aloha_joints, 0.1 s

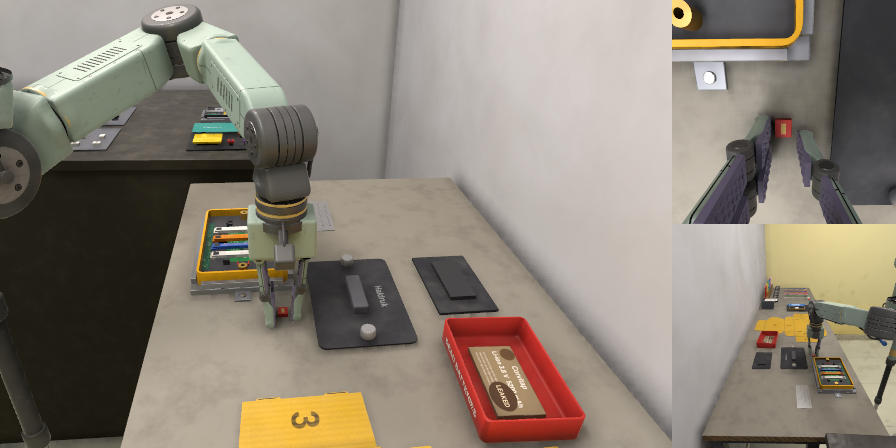R joints -56 107 89 129 76 81 20, 592 -58 20, 0 0 -100, 100 -2 0, 22. Torso joints 615. Base. Camera 566 -630 459, 14 87 -47, 99 -14 3
[-0.985, 1.863, 1.553, 2.250, 1.331, 1.406, 0.341, 0.18, 0.615, 0.000, 0.000, 0.000]

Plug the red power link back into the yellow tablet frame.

[-0.985, 1.864, 1.553, 2.250, 1.331, 1.406, 0.341, 0.06, 0.615, 0.000, 0.000, 0.000]
